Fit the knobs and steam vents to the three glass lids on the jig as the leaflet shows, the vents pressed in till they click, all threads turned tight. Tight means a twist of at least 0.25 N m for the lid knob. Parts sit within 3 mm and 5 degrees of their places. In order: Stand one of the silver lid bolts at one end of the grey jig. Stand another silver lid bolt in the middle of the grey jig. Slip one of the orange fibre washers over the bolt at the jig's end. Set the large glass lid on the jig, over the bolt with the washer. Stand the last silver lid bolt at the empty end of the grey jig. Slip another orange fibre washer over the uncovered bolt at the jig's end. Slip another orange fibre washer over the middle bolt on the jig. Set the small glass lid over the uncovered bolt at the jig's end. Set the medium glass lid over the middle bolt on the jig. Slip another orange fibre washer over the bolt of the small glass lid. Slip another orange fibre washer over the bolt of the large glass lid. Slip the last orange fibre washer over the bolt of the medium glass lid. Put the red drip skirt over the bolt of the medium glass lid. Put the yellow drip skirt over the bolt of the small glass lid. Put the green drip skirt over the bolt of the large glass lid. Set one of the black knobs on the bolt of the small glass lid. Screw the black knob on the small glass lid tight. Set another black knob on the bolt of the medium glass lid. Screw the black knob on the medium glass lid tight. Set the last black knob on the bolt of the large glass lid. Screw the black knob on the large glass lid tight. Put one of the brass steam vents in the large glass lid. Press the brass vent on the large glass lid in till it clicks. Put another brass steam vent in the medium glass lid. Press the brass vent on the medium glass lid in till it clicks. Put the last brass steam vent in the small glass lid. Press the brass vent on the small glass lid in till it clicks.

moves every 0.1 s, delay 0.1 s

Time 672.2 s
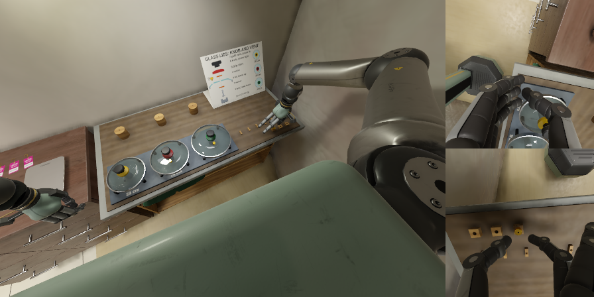C559 R580665391499600499410498456028t500477645i523603629m500522646r477602629e603552334 L366643276500600500445500583000t500513642i523499646m500495647r477499646e358546209

R500513500 Lt500480490i500510495m500512494r500510495
R499515500 Lt500487494i500504498m500510496r500504498
R499514500 Lt500496498i500498501m500507497r500498501
R500512500 Lt500503501i500493504m500504499r500493504
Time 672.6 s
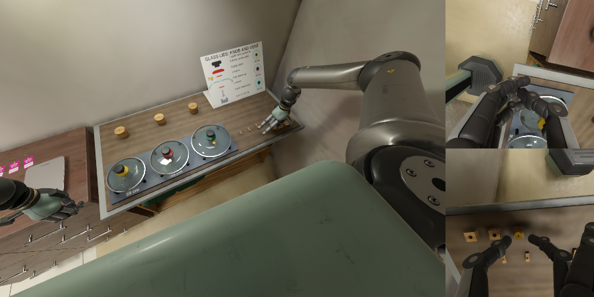C559 R580670391499600499410498457028t500477645i523603629m500522646r477602629e601554335 L366643276500600500445500583000t500505640i523508641m500494647r477508641e358546209

R500507500501500501500 Lt500509503i500490505m500501500r500491505
hold
hold
Lt500496498i500502499m500505498r500501499
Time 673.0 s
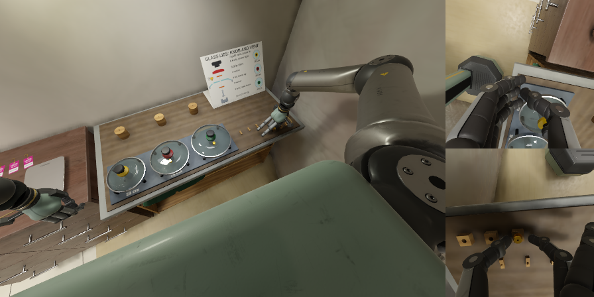C559 R580673391498600499410498457028t500477645i523603629m500522646r477602629e600556335 L366643276500600500445500583000t500511642i523499645m500494647r477500646e358546209

Lt500485493i500508496m500510495r500507496
Lt500479489i500512494m500513493r500511494
Lt500483491i500508495m500511494r500508495
Lt500492496i500501499m500509496r500501499
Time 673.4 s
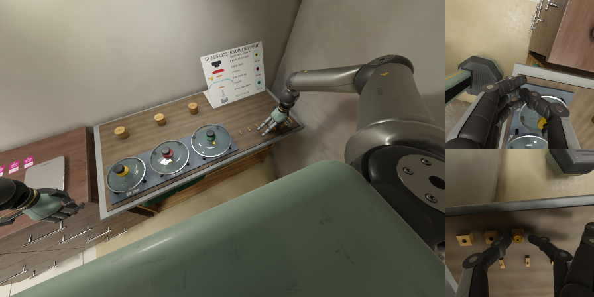C559 R580673391498600499410498456028t500477645i523603629m500522646r477602629e601556335 L366643276500600500445500583000t500507640i523504643m500495647r477504643e358546209

Rt500501500m500499500 Lt500500499i500495503m500506498r500495503
Rt500504500m500496500 Lt500507502i500491505m500503499r500491505
Rt500505500m500495500 Lt500509503i500491504m500501500r500491504
Rt500505500
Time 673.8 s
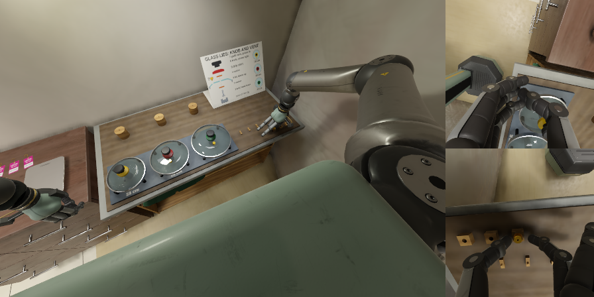C559 R580673391498600499410498457026t500477645i523603629m500521646r477602629e601556335 L366643276500600500445500583000t500507640i523504643m500494647r477503643e358546209

Rt500505500m500495500 Lt500502501i500498501m500502499r500498501
Rt500505500m500495500 Lt500490496i500505498m500507497r500505498
Rt500501499m500498499 Lt500480490i500510495m500512494r500510495
R500501499t500504499i500498501m500495498r500498502 Lt500480490i500511495m500512494r500511495
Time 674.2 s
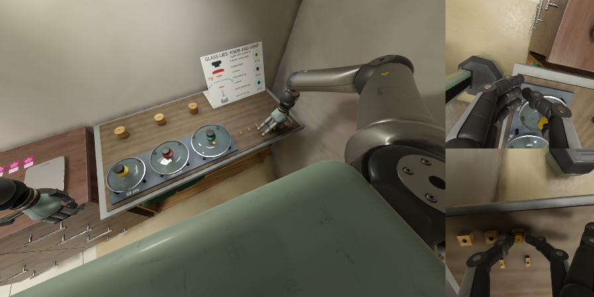C559 R580673391498600499410498457016t500482645i523603629m500516647r477602629e600556335 L366643276500600500445500583000t500511642i523499645m500496646r477499645e358546209

Rt500506497i500495504m500491496r500494505 Lt500487493i500505497m500510495r500505497
Rt500504498i500494505m500495498 Lt500496498i500498501m500507497r500498501
Rt500505498i500494505m500495498r500494505 Lt500503501i500493504m500505499r500493504
Ri500494505r500494505 Lt500509503i500490505m500501500r500490505
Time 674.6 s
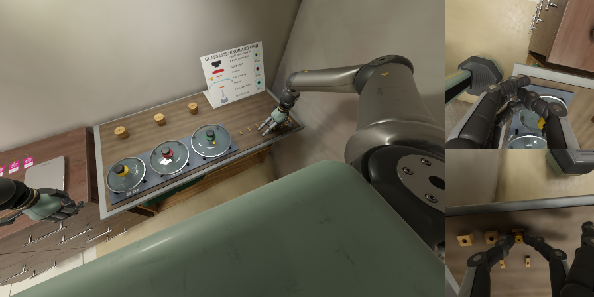C559 R580673391498600499410498457012t500483644i523599632m500513645r477598633e600556335 L366643276500600500445500583000t500505640i523507641m500494647r477507641e358546209

Rt500505499i500494505r500494505
Ri500493505m500494498r500494504
Rt500506498i500493504 Lt500496498i500502499m500505498r500502499
Ri500496502 Lt500485493i500508496m500510495r500508496
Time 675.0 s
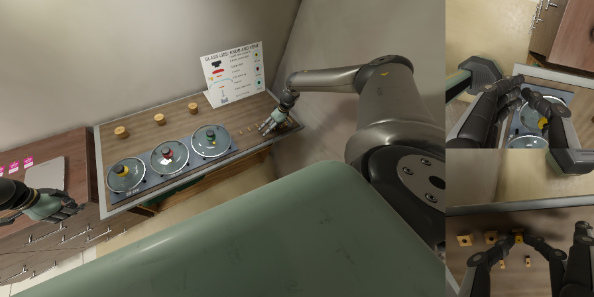C559 R580673391498600499410498457012t500483644i523592638m500513645r477592638e600556335 L366643276500600500445500583000t500512642i523498646m500494647r477498646e358546209

Ri500496503m500493498r500495503 Lt500479489i500511494m500513493r500512494
R500497499i500493504r500494503 Lt500483491m500511494r500508495
R500491499t500506498i500494503r500494503 Lt500492496i500501499m500509496r500501499
R500482499t500507498i500499500m500492497r500495503 Lt500501500i500495503m500506498r500495503
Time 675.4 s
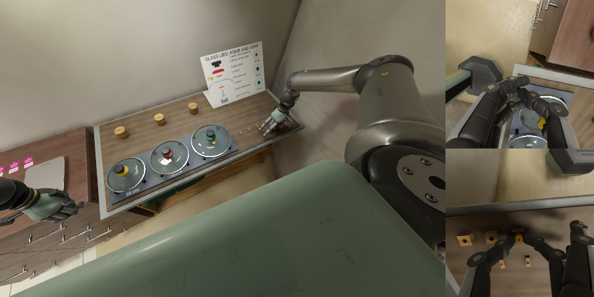C559 R580673391498600499410498456012t500484644i523587641m500513646r477587641e601556335 L366643276500600500445500583000t500505639i523507641m500494647r477507641e358546209

R500475498i500499500m500491497r500495502 Lt500507502i500491505m500503499r500491505
R500468499i500497501r500495502 Lt500509503i500491504m500501500r500491504
R501464499r500497501 Li500494503
R500464499i500496502m500490496r500498501 Lt500502501i500498501m500502500r500498501
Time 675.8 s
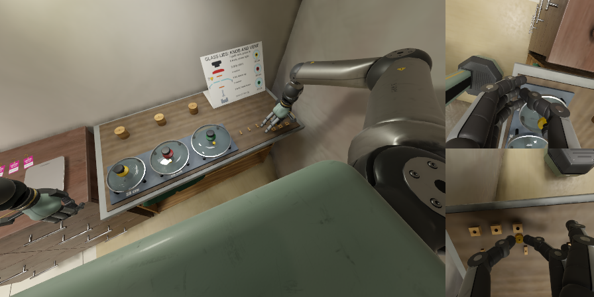C559 R580662391498600500410498457011t500484644i523582643m500513646r477580644e605551332 L366643276500600500445500583000t500510641i523501645m500494647r477501645e358546209

R500465499 Lt500490496i500505498m500507497r500505498
R500470500t500507498i500498501m500489496e503485497 Lt500480490i500510495m500512494r500510495
R500477499 Lt500480490i500511495m500512494r500511495
R500486499t500508497 Lt500487493i500505497m500510495r500505497
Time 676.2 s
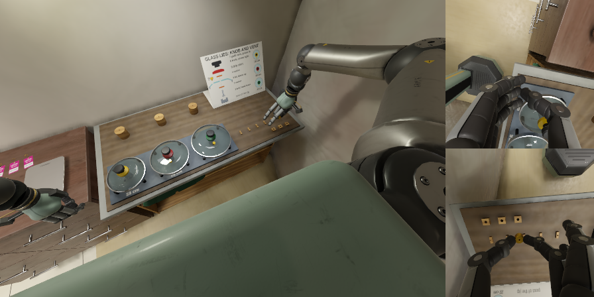C559 R580647391498600500410498457011t500484644i523579645m500513646r477578645e608544330 L366643276500600500445500583000t500508641i523502644m500496646r477502644e358546209

Lt500496498i500498501m500507497r500498501
Lt500503501i500493504m500505499r500493504
Lt500509503i500490505m500501500r500490505
Lt500508503
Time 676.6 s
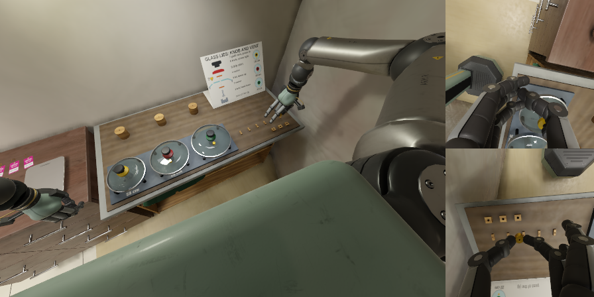C559 R580643391498600499410498457011t500484645i523578645m500513646r477578645e609543329 L366644276500600500445500583000t500506640i523505643m500494647r477505642e358546209

Lt500506502 B501505500
Lt500496498i500502499m500505498r500502499 B503517500
Lt500485493i500508496m500510495r500508496 B505532500
Lt500478489i500511494m500513493r500511494 B506544499
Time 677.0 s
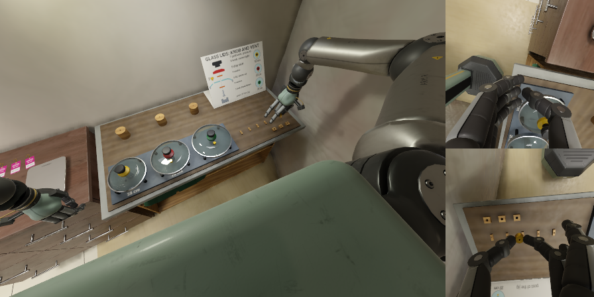C559 R579644391497600499410497457011t500484644i523578645m500513646r477578645e607543329 L365643276500600500445500583000t500512643i523498646m500495647r477498646e356546209

Lt500483491m500511494 B507553499
Lt500492496i500501500m500509496r500501500 B508559499
Lt500500499i500495503m500506498r500495503 B509561500
Lt500507502i500491505m500503499r500491505 B509558499
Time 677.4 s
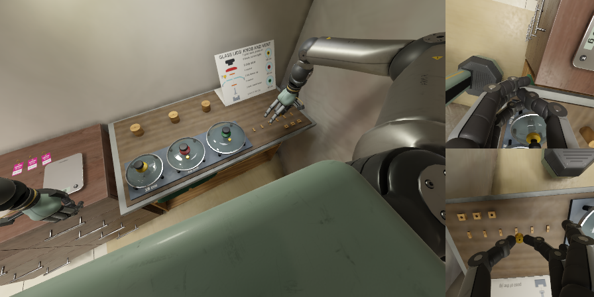C559 R579643391498600499410498456011t500485644i523578645m500513646r477578645e609543330 L366644276500600500445500583000t500504640i523508641m500494647r477508641e358546209

Lt500509503i500491504m500501500r500491504 B508552499
B506544500
Lt500502501i500498501m500502500r500498501 B504532500
Lt500490496i500505498m500507497r500505498 B503518500
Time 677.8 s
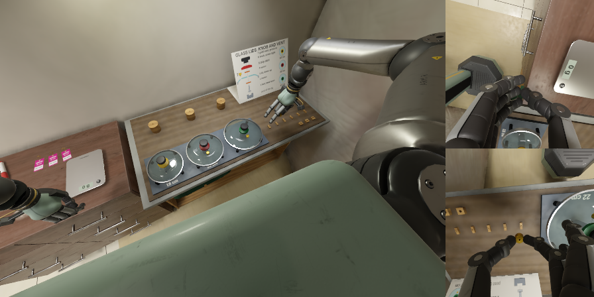C559 R580643391498600499410498457011t500485644i523578645m500513646r477578645e610543329 L366644276501600500445501583000t500512642i523499646m500494647r477499645e359546209

Lt500481490i500510495m500512494r500510495
Lt500480489i500511494m500512493r500511494
Lt500487493i500505497m500510495r500505497
Lt500496498i500498501m500507497r500498501
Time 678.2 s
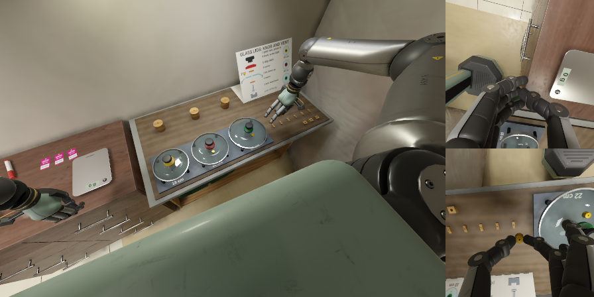C559 R580644391498600499410498457011t500485644i523578645m500513646r477578645e609543329 L366643276500600500445500583000t500506640i523506642m500495647r477506642e358546209

Lt500504502i500493504m500505499r500493504
Lt500509504i500490505m500501500r500490505
Lt500508503
hold
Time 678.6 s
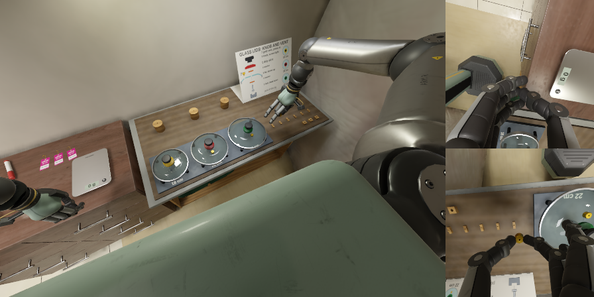C559 R580643391498600499410498457011t500485644i523578645m500513646r477578645e609543329 L366644276500600500445500583000t500508641i523502644m500494647r477502644e358546209

Lt500496498i500502499m500505498r500502499
Rt500507498m500488495 Lt500485492i500508496m500510495r500508496
R496500497 Lt500478488i500511494m500513493r500511494
R485499491 Lt500483491i500508496m500511495r500508496
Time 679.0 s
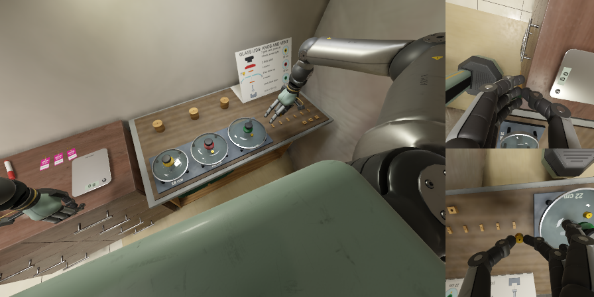C559 R579644391498600499410498457011t500484644i523578645m500513646r477578645e609543329 L366643276500600500445500583000t500510642i523501645m500496646r477501645e358546209

R474499485 Lt500492496i500501499m500509496r500501499
R463498480 Lt500500499i500495503m500506498r500495503
R457498477 Lt500506502i500491504m500503499r500491504
R454498475 Lt500508503i500491504m500501500r500491504
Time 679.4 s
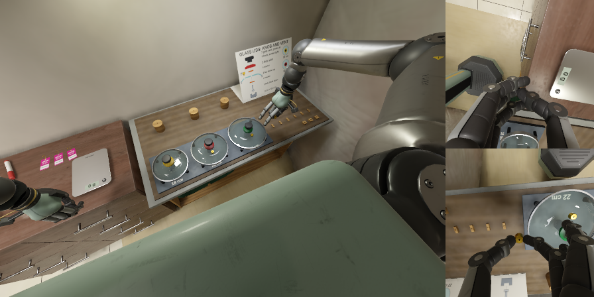C559 R569643386498600500410498457011t500484645i523578645m500513646r477578645e608543330 L366643276500600500445500583000t500506640i523506642m500494647r477506641e358546209

R454498475e485495510 Lt500507503i500494503r500494503
R454498475 Lt500502501i500498501m500502499r500498501
R454498475 Lt500491496i500505498m500507497r500505498
R455499475 Lt500481490i500510495m500512494r500510495
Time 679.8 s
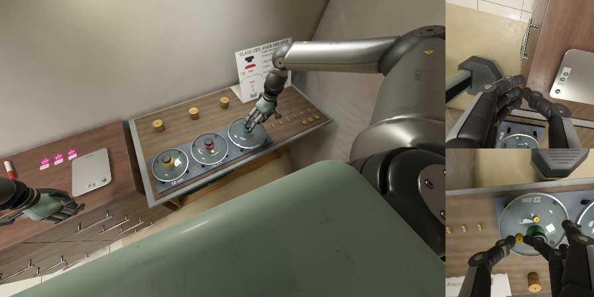C559 R549642375498600500410498456011t500484645i523578645m500513646r477578645e603541334 L366643276500600500445500583000t500513643i523498646m500495647r477498646e358546209

R455500475 Lt500480489i500511495m500512494r500511495
R454501475e470498515 Lt500487494i500505498m500510496r500505498
R455502476e467497515 Lt500496498i500498501m500507497r500498501
R455502476 Lt500503501i500493503m500504498r500493503
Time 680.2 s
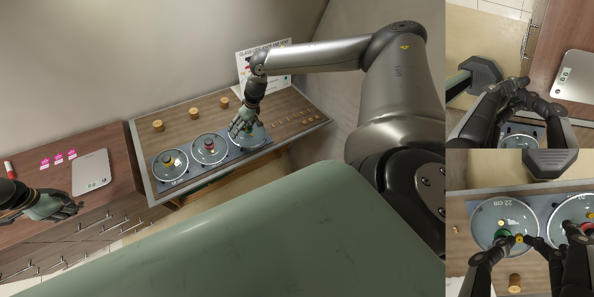C559 R528641365499600500410499457011t500484645i523578645m500513646r477578645e592541340 L366643276500600500445500583000t500505640i523508641m500494647r477508641e358546209

R455502475 Lt500509503i500490504m500501500r500490504
R454502475
R455502476
R455502476e457500508 Lt500496499i500502500m500505498r500502500
